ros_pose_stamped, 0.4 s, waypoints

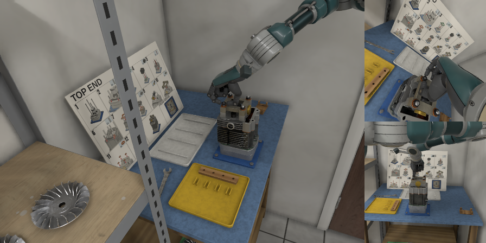R 536 -189 1004, 3 -1 -100, 100 -3 3, 8, tips 17 30 106, 19 61 108, 7 44 66, -10 42 59, -21 41 54. Base. Camera 307 493 1443, 41 -72 -57, -90 -43 -10
pose: {position: {x: 0.5364, y: -0.1887, z: 1.0036}, orientation: {x: 0.719, y: 0.695, z: 0.009, w: 0.015}}
gripper: {position: 0.0082}
thumb: {thumb_x: 0.0173, thumb_y: 0.0296, thumb_z: 0.1064}
index: {index_x: 0.0188, index_y: 0.0613, index_z: 0.1083}
middle: {middle_x: 0.0065, middle_y: 0.0442, middle_z: 0.0662}
ring: {ring_x: -0.0097, ring_y: 0.0418, ring_z: 0.0590}
little: {little_x: -0.0214, little_y: 0.0409, little_z: 0.0539}
base: {forward: 0.0000, left: 0.0000, turn_left: 0.000}

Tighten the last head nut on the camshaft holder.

pose: {position: {x: 0.5382, y: -0.1868, z: 1.0030}, orientation: {x: 0.488, y: 0.872, z: 0.018, w: 0.009}}
gripper: {position: 0.0069}
thumb: {thumb_x: 0.0174, thumb_y: 0.0311, thumb_z: 0.1064}
index: {index_x: 0.0178, index_y: 0.0632, index_z: 0.1083}
middle: {middle_x: 0.0065, middle_y: 0.0439, middle_z: 0.0733}
ring: {ring_x: -0.0101, ring_y: 0.0423, ring_z: 0.0626}
little: {little_x: -0.0214, little_y: 0.0409, little_z: 0.0559}
base: {forward: 0.0000, left: 0.0001, turn_left: 0.001}
